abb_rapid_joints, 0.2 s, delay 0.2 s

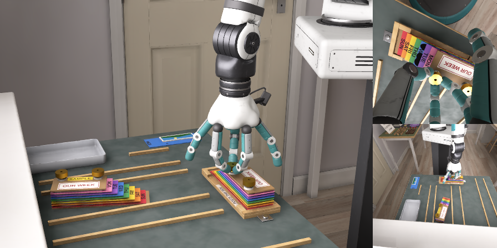R joints -44 32 131 -1 17 -39, 332 262 828, 0 0 -100, 12 99 0, 18, tips 0 -17 145, 90 -29 145, 10 15 145, -9 13 145, -90 -29 145. Torso joints 711. Base. Camera 386 1228 1264, 4 -94 -34, -100 -4 0
MoveAbsJ [-44.0,32.1,131.0,-0.6,16.7,-38.6], vmax, fine, tool0;
g_MoveTo 18.3;
Set_thumb [0.0,-17.1,145.5];
Set_index [89.7,-29.1,144.6];
Set_middle [10.5,14.6,145.3];
Set_ring [-9.5,13.4,144.9];
Set_little [-90.0,-29.4,145.0];
Set_torso [711.3];
Set_base [0.0,0.0,0.0];

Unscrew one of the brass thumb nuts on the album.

MoveAbsJ [-44.0,32.1,131.1,-0.4,16.7,-86.3], vmax, fine, tool0;
g_MoveTo 2.9;
Set_thumb [0.0,-1.4,136.3];
Set_index [89.3,-29.0,144.7];
Set_middle [4.5,0.6,137.3];
Set_ring [-2.5,4.4,138.9];
Set_little [-89.6,-29.3,145.1];
